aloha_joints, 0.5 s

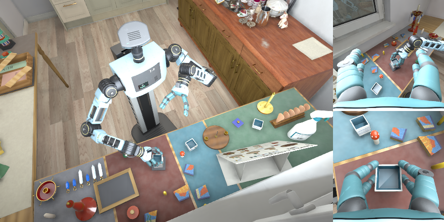R joints 12 51 -17 113 71 -65 61, 497 -203 96, 40 52 -75, 82 -57 4, 40, tips 19 -28 131, 19 28 131, -19 34 132, -19 -34 132. L joints 59 25 -34 129 -118 79 -73, 437 -30 404, 48 -77 -43, -86 -51 -5, 112, tips 19 66 131, 19 -66 131, -19 -66 131, -19 66 131. Torso joints 739. Base. Camera 891 -331 1233, -47 27 -84, 58 81 -7
[1.026, 0.443, -0.586, 2.258, -2.061, 1.383, -1.266, 1.00, 0.019, 0.066, 0.131, 0.019, -0.066, 0.131, -0.019, -0.066, 0.131, -0.019, 0.066, 0.131, 0.208, 0.898, -0.295, 1.981, 1.238, -1.133, 1.065, 0.36, 0.019, -0.028, 0.131, 0.019, 0.028, 0.131, -0.019, 0.034, 0.132, -0.019, -0.034, 0.132, 0.739, 0.000, 0.000, 0.000]

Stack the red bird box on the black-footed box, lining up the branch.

[1.026, 0.443, -0.585, 2.258, -2.060, 1.382, -1.267, 1.00, 0.019, 0.066, 0.131, 0.019, -0.066, 0.131, -0.019, -0.066, 0.131, -0.019, 0.066, 0.131, 0.200, 0.881, -0.312, 1.961, 1.222, -1.111, 1.051, 0.36, 0.019, -0.028, 0.131, 0.019, 0.029, 0.132, -0.019, -0.010, 0.115, -0.019, 0.010, 0.115, 0.739, 0.000, 0.000, 0.000]
